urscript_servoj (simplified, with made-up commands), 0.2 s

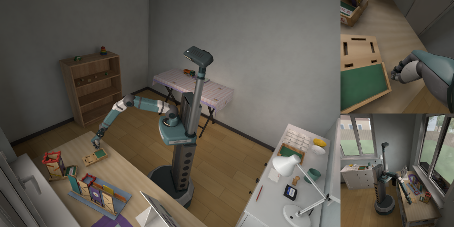R joints 10 69 76 9 16, 687 -92 34, -16 19 -97, 90 -38 -22, 0, tips 15 41 124, 21 51 126, 4 50 125. Torso joints 704. Base. Camera 412 1201 1284, -23 -79 -56, -97 22 8
servoj([0.1828, 1.2115, 1.3346, 0.1610, 0.2720])
rq_move(255)
set_thumb([0.015, 0.041, 0.124])
set_index([0.021, 0.051, 0.126])
set_middle([0.004, 0.050, 0.125])
set_torso([0.704])
set_base([0.000, 0.000, 0.0000])

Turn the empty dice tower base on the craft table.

servoj([0.1795, 1.2189, 1.3571, 0.1313, 0.2630])
set_thumb([0.016, 0.044, 0.123])
set_index([0.021, 0.047, 0.124])
set_middle([0.004, 0.049, 0.125])
